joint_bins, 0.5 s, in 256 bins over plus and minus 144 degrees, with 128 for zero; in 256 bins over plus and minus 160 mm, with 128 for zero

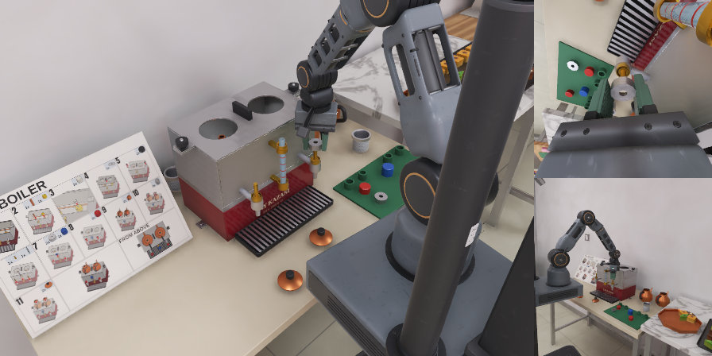R joints 8 27 114 0 39 -143, 469 -56 940, 0 0 -100, 70 72 0, 34. Torso joints 544. Base. Camera -268 540 1604, 66 -40 -63, -55 -83 -5

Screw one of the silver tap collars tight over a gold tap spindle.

128 132 128 128 124 128 1 128 128 128 128
